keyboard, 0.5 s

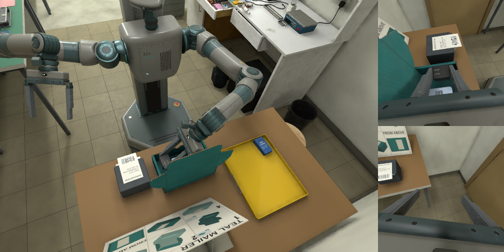R -484 698 510, -2 73 -68, -100 -1 2, 128. L -40 799 383, -65 71 -28, -40 0 92, 49. Base. Camera 897, 5 82 57, 100 -7 0

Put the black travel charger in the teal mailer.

L> f49 w1 x12
